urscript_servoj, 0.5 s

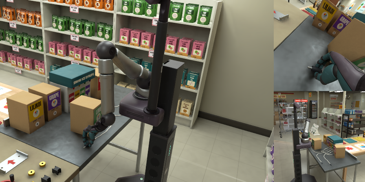R joints -65 54 16 120 88 -50 -2, 234 326 14, 3 10 -99, 97 -23 1, 15, tips 15 31 124, 23 60 125, 6 61 124, -10 40 66, -21 39 59. Torso joints 787. Base. Camera -471 1263 885, 38 -83 -41, -89 -45 9
servoj([-1.1401, 0.9441, 0.2818, 2.1027, 1.5378, -0.8763, -0.0274])
rq_move(216)
set_thumb([0.015, 0.031, 0.124])
set_index([0.023, 0.060, 0.125])
set_middle([0.006, 0.061, 0.124])
set_ring([-0.010, 0.040, 0.066])
set_little([-0.021, 0.039, 0.059])
set_torso([0.787])
set_base([0.000, 0.000, 0.0000])

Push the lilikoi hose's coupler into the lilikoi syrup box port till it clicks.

servoj([-1.1191, 0.8750, 0.3088, 2.1236, 1.6072, -0.8785, -0.0898])
rq_move(255)
set_thumb([0.017, 0.054, 0.116])
set_index([0.022, 0.048, 0.121])
set_middle([0.006, 0.052, 0.120])
set_ring([-0.010, 0.040, 0.061])
set_little([-0.020, 0.039, 0.054])
set_base([0.000, 0.000, -0.0005])
